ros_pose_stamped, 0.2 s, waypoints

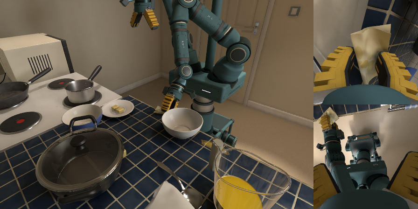R 456 -93 334, 0 0 -100, 0 -100 0, 87. L 496 83 3, 69 12 -71, 70 12 70, 35. Camera 1022 540 456, -61 -61 -51, -70 72 -2
right_pose: {position: {x: 0.4555, y: -0.0925, z: 0.3342}, orientation: {x: -1.000, y: 0.000, z: 0.000, w: 0.000}}
right_gripper: {position: 0.0870}
left_pose: {position: {x: 0.4961, y: 0.0826, z: 0.0027}, orientation: {x: 0.595, y: 0.708, z: 0.292, w: 0.246}}
left_gripper: {position: 0.0352}

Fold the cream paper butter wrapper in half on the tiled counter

right_pose: {position: {x: 0.4554, y: -0.0925, z: 0.3341}, orientation: {x: -1.000, y: 0.000, z: 0.000, w: 0.000}}
left_pose: {position: {x: 0.4982, y: 0.0832, z: -0.0053}, orientation: {x: 0.593, y: 0.709, z: 0.293, w: 0.245}}
left_gripper: {position: 0.0272}
